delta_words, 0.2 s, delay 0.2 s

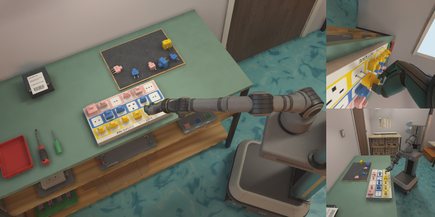R -105 1322 824, -40 55 73, -87 4 -50, 3, tips 15 27 104, 13 52 105, 5 34 53. Base. Camera 1415, -2 85 52, 100 3 0

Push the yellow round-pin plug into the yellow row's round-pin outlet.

R down 8 ccw 1 close 3t501513496i502487496m500500500 B500500500
